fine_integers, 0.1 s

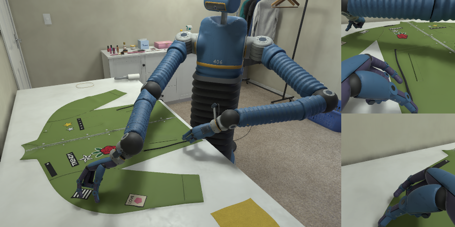R 1145 -271 43, 71 3 -71, 4 -100 1, 32, tips 16 8 144, 15 74 142, 6 35 80, -8 31 70. L 648 -31 43, -43 -51 -74, -76 65 -1, 31, tips 16 -8 144, 15 -74 142, 6 -35 81, -8 -31 71. Camera 1633 191 682, -85 -28 -45, -32 95 1
114483,-27100,4330,-28912,-646,-11989,3180,1562,771,14398,1490,7386,14221,624,3517,8040,-850,3133,7049,64786,-3120,4300,10173,-22237,3992,3112,1568,-836,14387,1492,-7393,14191,606,-3503,8057,-850,-3132,7090

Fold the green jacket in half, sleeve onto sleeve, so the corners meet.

114451,-27303,4319,-28914,-644,-11987,3001,1438,838,14408,1491,7366,14238,643,3417,8092,-849,3131,6983,64734,-3188,4429,10167,-22241,3993,2957,1519,-889,14370,1495,-7353,14202,620,-3421,8033,-849,-3132,7100
